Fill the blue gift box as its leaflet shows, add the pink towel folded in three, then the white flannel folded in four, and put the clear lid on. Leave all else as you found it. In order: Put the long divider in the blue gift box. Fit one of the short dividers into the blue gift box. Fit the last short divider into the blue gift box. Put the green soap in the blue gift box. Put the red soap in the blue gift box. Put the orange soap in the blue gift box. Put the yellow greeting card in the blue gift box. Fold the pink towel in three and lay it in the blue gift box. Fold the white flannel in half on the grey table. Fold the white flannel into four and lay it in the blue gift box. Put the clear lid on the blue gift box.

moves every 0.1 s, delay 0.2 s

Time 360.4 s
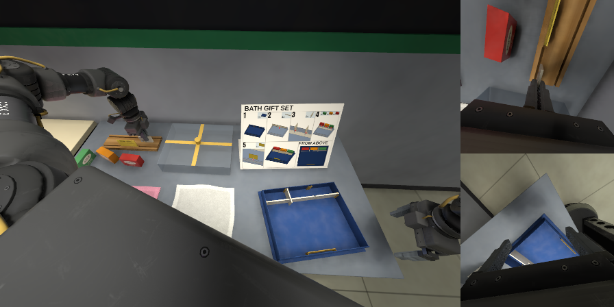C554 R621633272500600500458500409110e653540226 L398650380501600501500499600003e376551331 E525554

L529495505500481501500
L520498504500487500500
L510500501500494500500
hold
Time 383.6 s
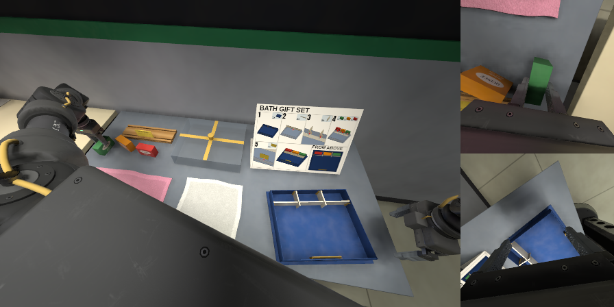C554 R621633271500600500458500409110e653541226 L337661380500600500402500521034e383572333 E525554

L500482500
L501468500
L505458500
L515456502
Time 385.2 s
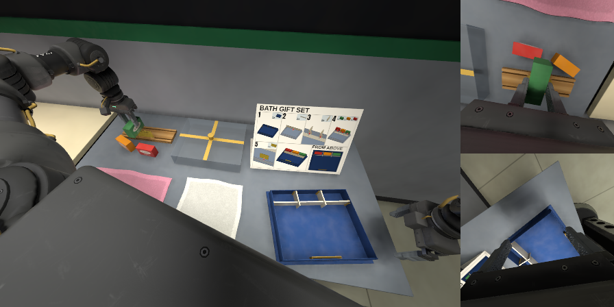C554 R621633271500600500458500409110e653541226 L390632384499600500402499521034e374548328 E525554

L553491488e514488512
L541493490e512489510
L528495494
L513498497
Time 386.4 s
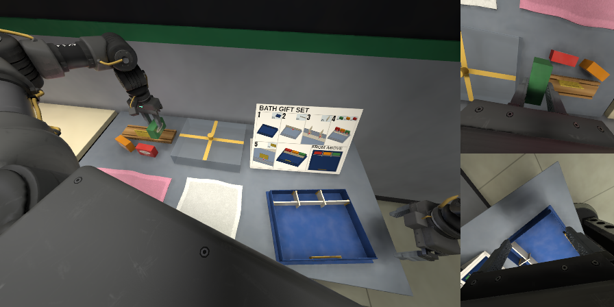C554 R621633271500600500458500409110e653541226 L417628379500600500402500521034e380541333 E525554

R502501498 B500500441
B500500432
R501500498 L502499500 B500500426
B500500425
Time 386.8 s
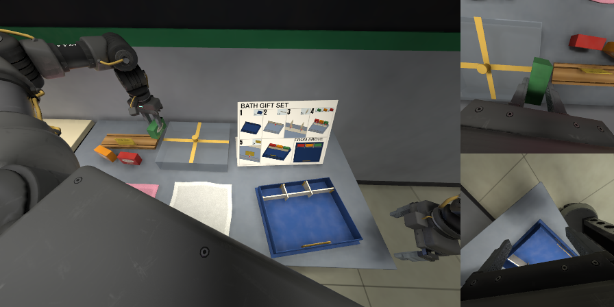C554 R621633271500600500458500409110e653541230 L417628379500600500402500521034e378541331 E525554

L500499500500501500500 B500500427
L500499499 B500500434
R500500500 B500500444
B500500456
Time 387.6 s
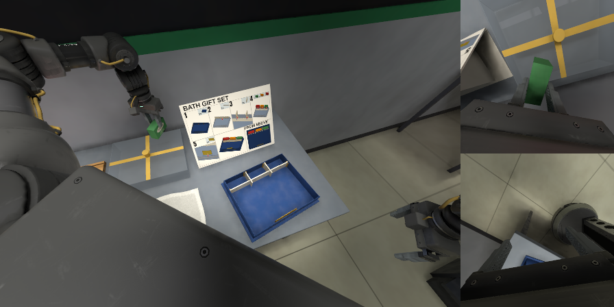C554 R621633271500600500458500409110e653541226 L417628379500600500402500521034e380541334 E525554

R499499500
hold
hold
hold
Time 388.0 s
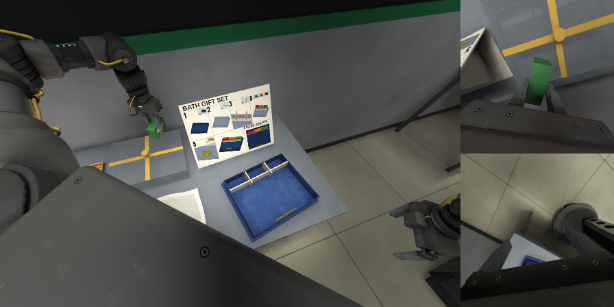C554 R621633271500600500458500409110e654541226 L417628379501600500402501521034e381542334 E525554

hold
hold
L504500493500501500500
L510500483500503500500
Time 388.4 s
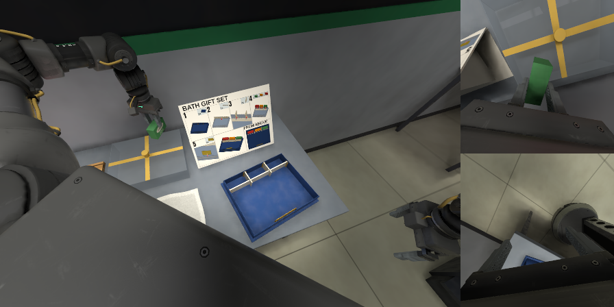C554 R621633271500600500458500409110e653541226 L417628379501600500402501521034e380542334 E525554

L519499469500505500500
L526499458500507500500
L530500451500508500500
L532501449499509500500
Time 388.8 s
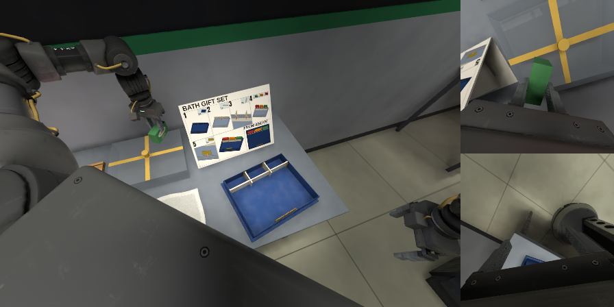C554 R621633271500600500458500409110e653541226 L422628371500600500403500525034e379542332 E525554

L536501450499509500500e510496509
L539501454499509500500e521493517
L544501457499509500500e530491524
L547501461499509500500e544490530
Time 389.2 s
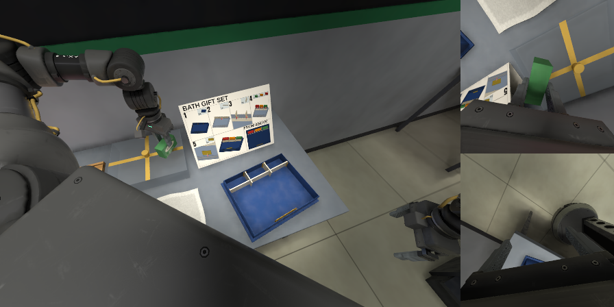C554 R621633271500600500458500409110e654541226 L435628351500600500407500537034e380542333 E525554

L550501466499510500500e556484533
L554500471500510499500e566482532
L556501476500510500500e572487530
L557501480500510500500e575493524
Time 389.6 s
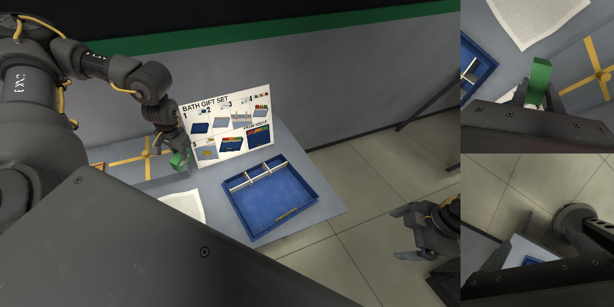C554 R621633271500600500458500409110e654541226 L454629336500600500413500549034e396538344 E525554

L559500484499510500500e576495517
L559501487499509499500e571497510
L559500490500509499500
L559501492500509499500
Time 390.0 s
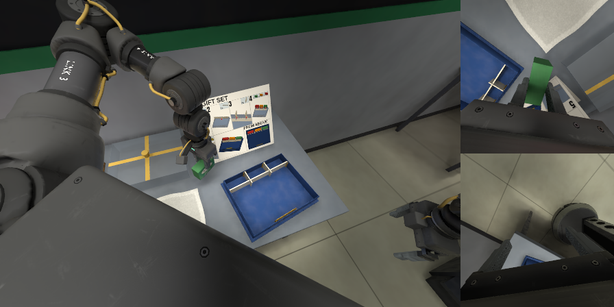C554 R621633271500600500458500409110e653541226 L477629329500600500420500560034e426534355 E525554

L560500497500510500500
L560501502500510500500
L559501508500510500500
L558501513500509499500e545499489
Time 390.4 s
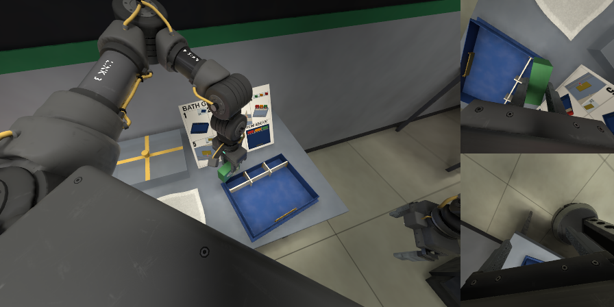C554 R621633271500600500458500409110e653541226 L501630327500600499429500570034e452534356 E525554

L556500520501509499500
L553499526501509499500
L551499531501509499500
L549501535501509499500
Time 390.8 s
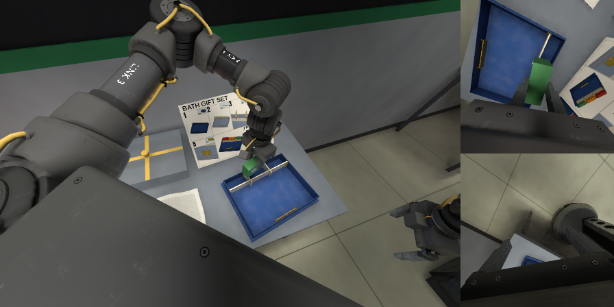C554 R621633271500600500458500409110e653541226 L524630333500600499438500579034e471534352 E525554

L548504537501510500500
L544510535501510500500
L534524526
L522538518501503499500
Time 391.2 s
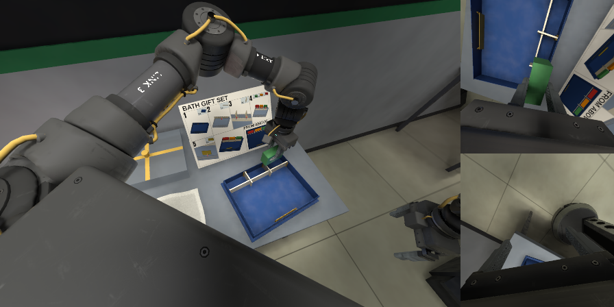C554 R621633271500600500458500409110e653541226 L544631346499600499450500586034e486536345 E525554

L509537510
L501525505
L498513502500499500500
L498506500
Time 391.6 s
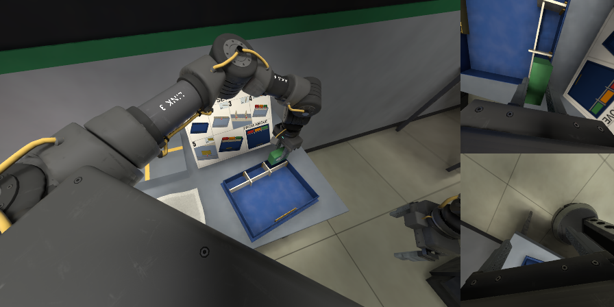C554 R621633271500600500458500409110e653541226 L552644352500600500453500589034e498546339 E525554

L499502499
hold
hold
L499500501
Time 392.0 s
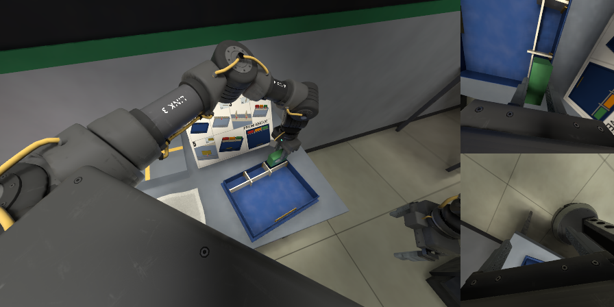C554 R621633271500600500458500409110e653541226 L552647352500600500453500588034e498549339 E525554

hold
hold
hold
L501503501501500500500
L501507502501501500500
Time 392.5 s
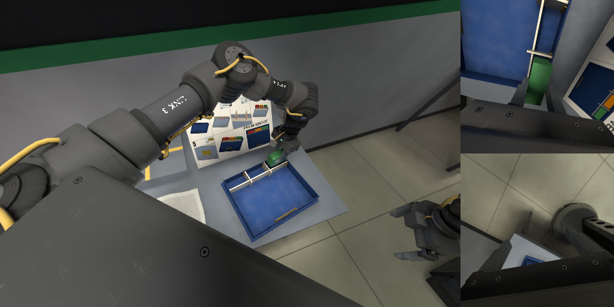C554 R621633271500600500458500409110e653541226 L552647353500600500453500588034e498549339 E525554

L501512502
L500515501
L500517500
L500517500
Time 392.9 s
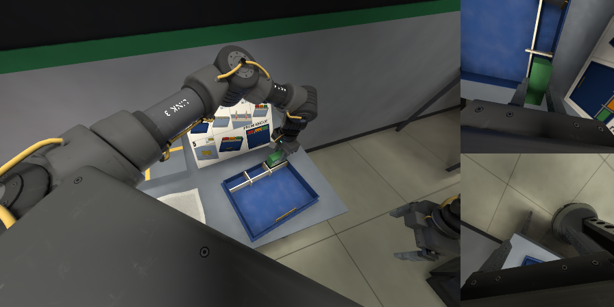C554 R621633271500600500458500409110e653541226 L553650353500600501454499589034e499551339 E525554

L500514500
L500511500
L500507500
L499507499
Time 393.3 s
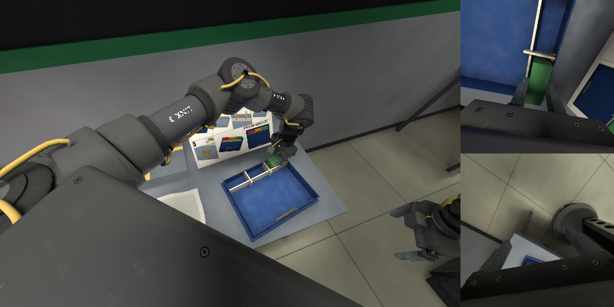C554 R621633271500600500458500409110e653541226 L553657353500600501454499589034e501557338 E525554

hold
hold
hold
L500500500
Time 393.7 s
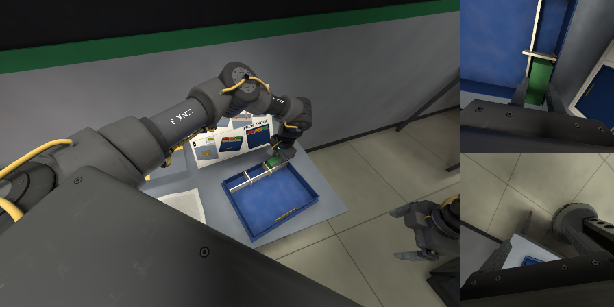C554 R621633271500600500458500409110e653541226 L552659353500600501454499589034e501559337 E525554

hold
hold
hold
hold
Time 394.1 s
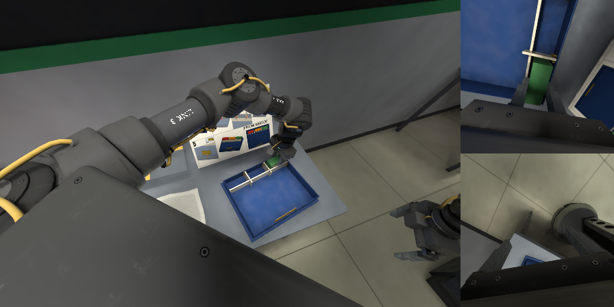C554 R621633271500600500458500409110e653541226 L552659353500600501454499589034e501559337 E525554

hold
hold
hold
L500500500500500500516
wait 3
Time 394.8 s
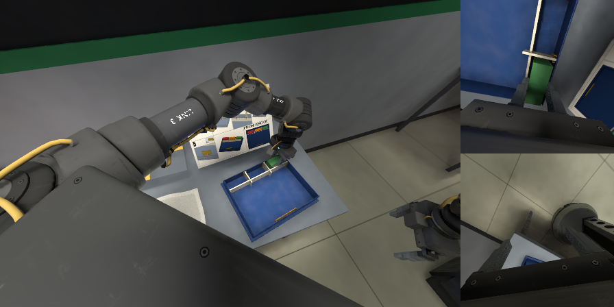C554 R621633271500600500458500409110e653541226 L552659353500600501454499589034e501559337 E525554

hold
hold
L500494500
L499487500
L497476500500501500500
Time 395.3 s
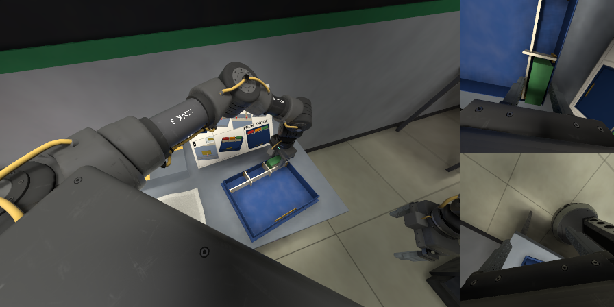C554 R621633271500600500458500409110e653541226 L553659353500600501454499589050e501559337 E525554

L493471498500503500500
L481478495500512500500
L470490491500519500500
L470498492500519500500
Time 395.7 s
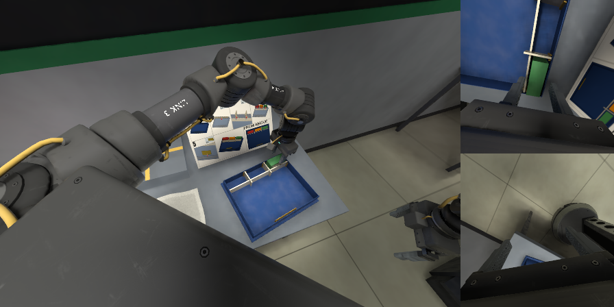C554 R621633271500600500458500409110e653541226 L551650353500600501456499590050e498552339 E525554

L479500495499513500500
L490500497499507500500
hold
hold
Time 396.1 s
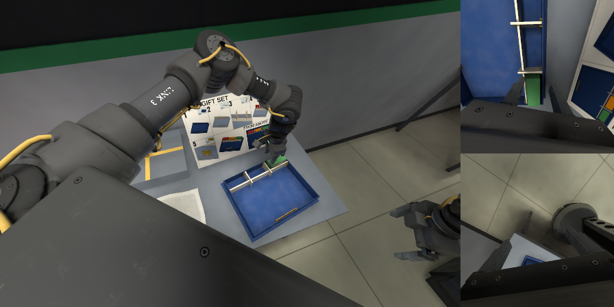C554 R621633271500600500458500409110e654541226 L541649350500600500478500598050e489546345 E525554

hold
hold
B499500504
B495500515
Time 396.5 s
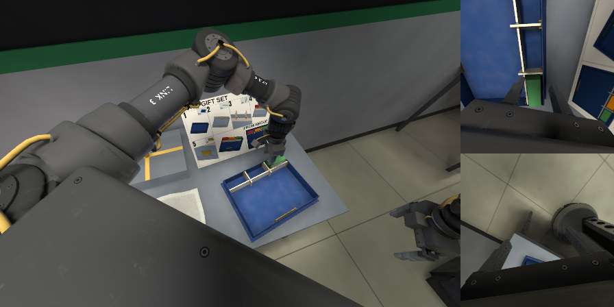C554 R621633271500600500458500409110e653541226 L540649350500600500479500598050e488546346 E525554

B489500532
R498499500 L498500500 B483499549
L496499500 B480499561
R497498501 B477499570
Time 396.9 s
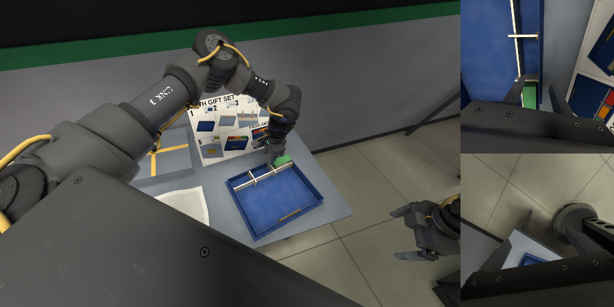C554 R621633271499600500458500409110e653541224 L540649350500600500479500598050e489546346 E525554

L498499500 B475498573
B475498573
R500500499 B477499566
B481499556
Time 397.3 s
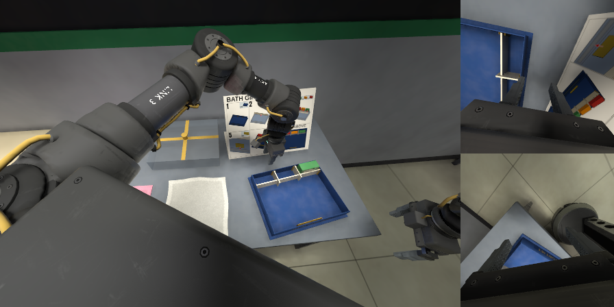C554 R621633272500600500458500409110e654541223 L540649350500600500479500598050e492546347 E525554

L501500500 B485499544
R501501500 B491500529
R502501500 L502501500
R502501499 L503500499
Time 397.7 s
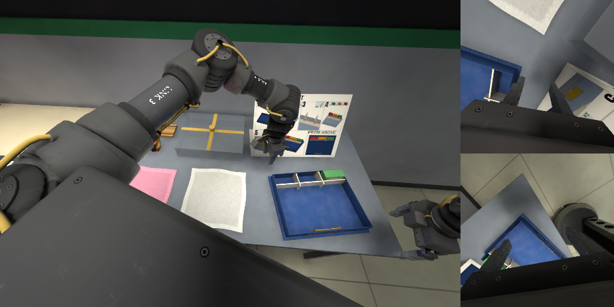C554 R621633272500600500458500409110e654541225 L540648350501600500479500598050e490546347 E525554

R502501499
L501500500
hold
hold
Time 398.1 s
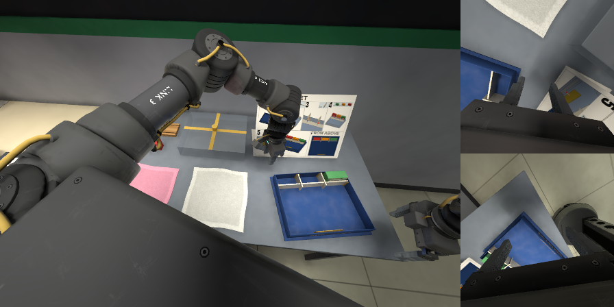C554 R621633271500600500458500409110e653541226 L540649350500600500479500598050e487546346 E525554

hold
hold
L499500500
L492500502500501500500
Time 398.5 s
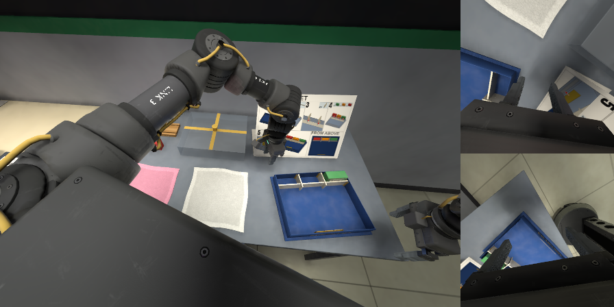C554 R621633271500600500458500409110e653541226 L541649350500600500479500598050e488546346 E525554

L482500504
L467500508500503500500
L455500511500504500500
L447500513500504500500
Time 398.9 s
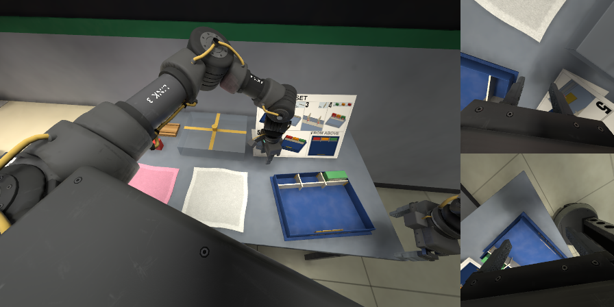C554 R621633271500600500458500409110e653541226 L536649351500600500480500598050e485546347 E525554

L445500513500504500500
L443500513500505500500
L443500513499505500500
L444501513499505500500e445502508
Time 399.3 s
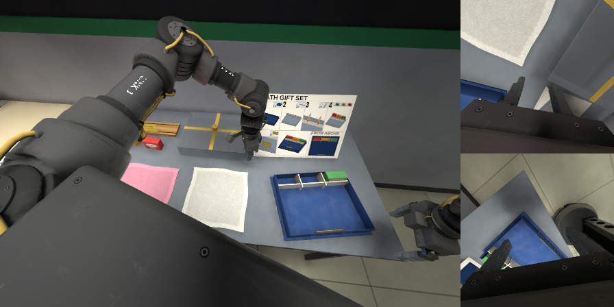C554 R621633271500600500458500409110e653541226 L515649356500600501486499599050e468543354 E525554

L444501514500504501500e446502505
L444501514500504501500e444505502
L444500514500505500500e443509498
L444500513500505500500e438511495
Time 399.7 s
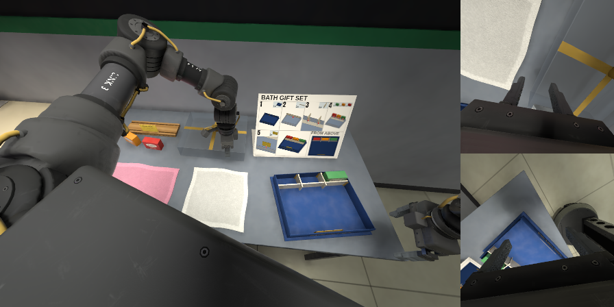C554 R621633271500600500458500409110e653541226 L493649361500600500492500600050e446543357 E525554

L443501513500505500500e443510491
L443500513500504501500e450502489
L443501513500505501500e450505486
L446499514500505500500e453504484
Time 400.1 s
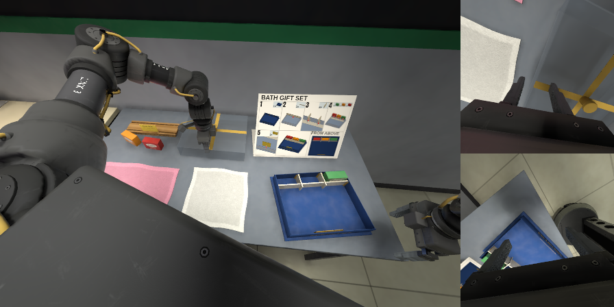C554 R621633271500600500458500409110e653540226 L470649366501600500500500600050e422546355 E525554

L444501513500504500500e455504482
L444500514500504500500
L444501513500505501500
L444500514500505501500
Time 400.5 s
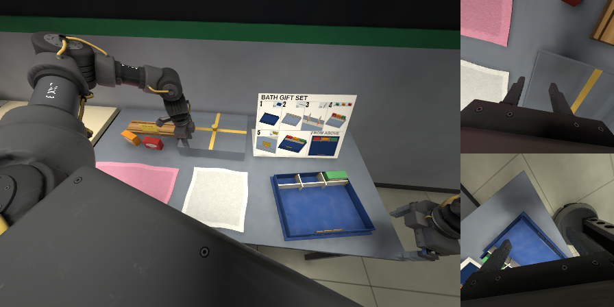C554 R621633271500600500458500409110e653541226 L447649372500600500506500600050e403548349 E525554

L444500513500505500500
L444500513500504500500e470507480
L444501513500504500500e475507482
L445501513500505501500
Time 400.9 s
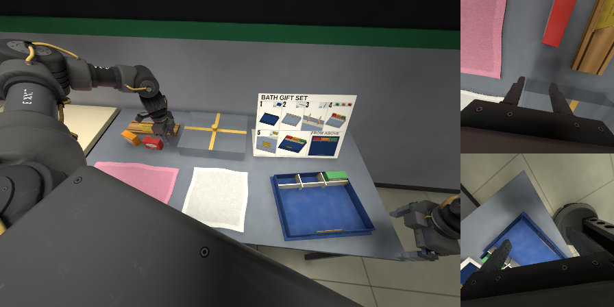C554 R621633271500600500458500409110e653541226 L424649377500600500513500599050e389548341 E525554

L449500513501505501500
L465500509
L479499505500501500500
L490500502500501500500
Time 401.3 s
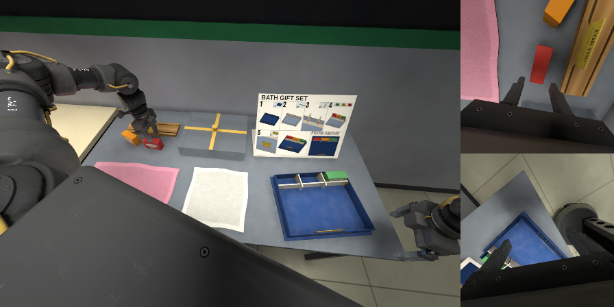C554 R621633271500600500458500409110e654541226 L404650382500600500519500598050e381550335 E525554

L494500502
L496500501
L497500501
hold
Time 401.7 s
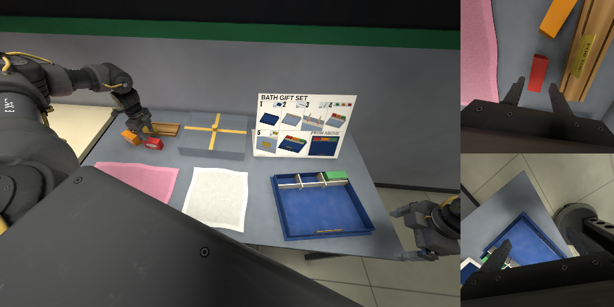C554 R621633271500600500458500409110e653541226 L399650383500600500520500598050e379550333 E525554

hold
hold
L500505500
L500511500
L499519499
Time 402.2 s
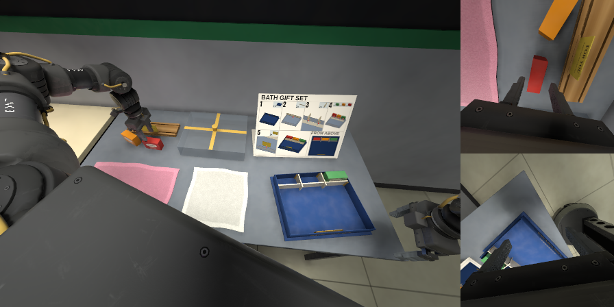C554 R621633271500600500458500409110e653541226 L399650383500600500520500598050e379551333 E525554

L499523499
L499521499500499500500
L500515500
L500508500
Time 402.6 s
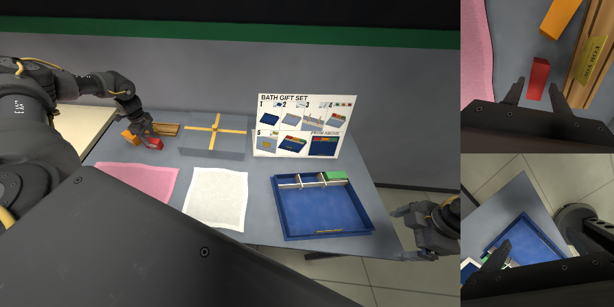C554 R621633271500600500458500409110e653541226 L398658383500600500520500598050e381553335 E525554

hold
hold
hold
L500500500500500500481
hold
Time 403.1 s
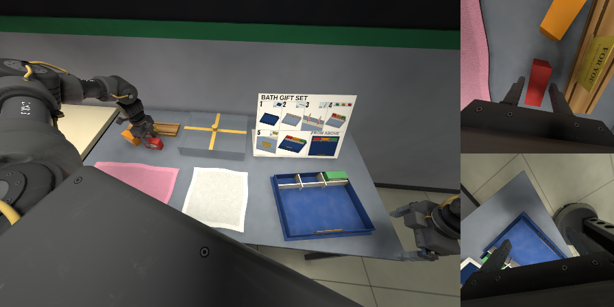C554 R621633271500600500458500409110e653541226 L398661383500600500519500598050e382555336 E525554

hold
hold
hold
hold
L500500500500500500497
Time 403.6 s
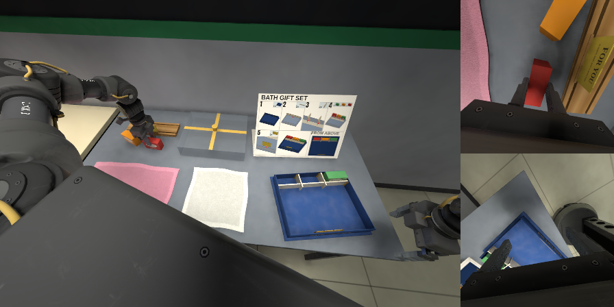C554 R621633271500600500458500409110e653541226 L398661383500600500519500598034e382555336 E525554

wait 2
L500491500
L500482500
L500470500
L500463499
L501458499
L502458499
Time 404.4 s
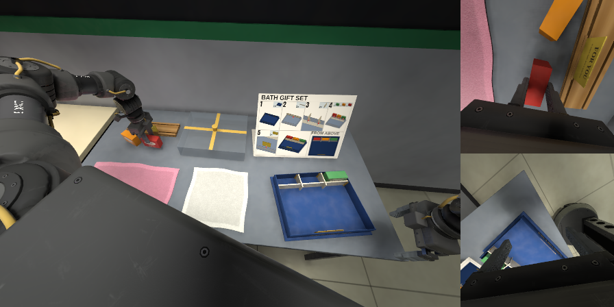C554 R621633271500600500458500409110e653541226 L398655383500600500519500598034e380553334 E525554

L507460498e496482495
L515464496
L528474491500499500500
L540484486500498500500
